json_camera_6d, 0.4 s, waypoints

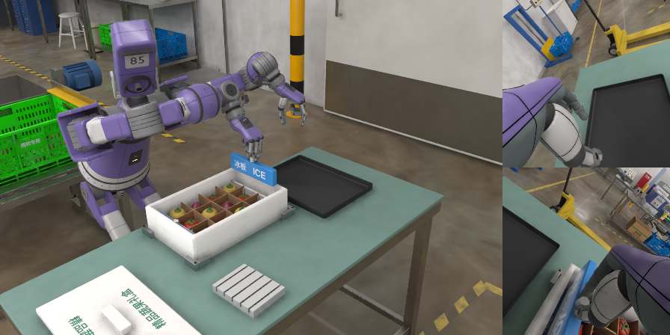R 7 -33 1643, 4 89 46, 68 32 -66, 5, tips 15 31 124, 16 56 125, 7 45 63, -11 43 55. L 146 -160 1767, 3 89 46, -95 -11 28, 31, tips 15 -15 124, 15 -79 125, 6 -43 74, -10 -40 66. Base. Camera 905, -4 -89 -46
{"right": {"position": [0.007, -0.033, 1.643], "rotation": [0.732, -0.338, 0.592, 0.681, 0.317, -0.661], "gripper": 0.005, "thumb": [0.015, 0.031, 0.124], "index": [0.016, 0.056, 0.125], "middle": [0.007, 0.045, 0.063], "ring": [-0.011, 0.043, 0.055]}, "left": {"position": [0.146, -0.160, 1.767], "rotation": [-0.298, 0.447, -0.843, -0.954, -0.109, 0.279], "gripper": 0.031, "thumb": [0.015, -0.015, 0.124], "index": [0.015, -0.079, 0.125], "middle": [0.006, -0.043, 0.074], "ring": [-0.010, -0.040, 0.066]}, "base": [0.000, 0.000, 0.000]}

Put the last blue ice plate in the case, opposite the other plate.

{"right": {"position": [0.015, 0.001, 1.664], "rotation": [0.743, -0.336, 0.578, 0.668, 0.333, -0.665], "gripper": 0.000, "thumb": [0.016, 0.045, 0.119], "index": [0.018, 0.042, 0.119], "middle": [0.007, 0.045, 0.062], "ring": [-0.011, 0.044, 0.055]}, "left": {"position": [0.146, -0.160, 1.767], "rotation": [-0.298, 0.447, -0.843, -0.954, -0.109, 0.279], "gripper": 0.031, "thumb": [0.015, -0.015, 0.124], "index": [0.015, -0.078, 0.125], "middle": [0.006, -0.043, 0.074], "ring": [-0.010, -0.040, 0.066]}, "base": [0.000, 0.000, 0.000]}
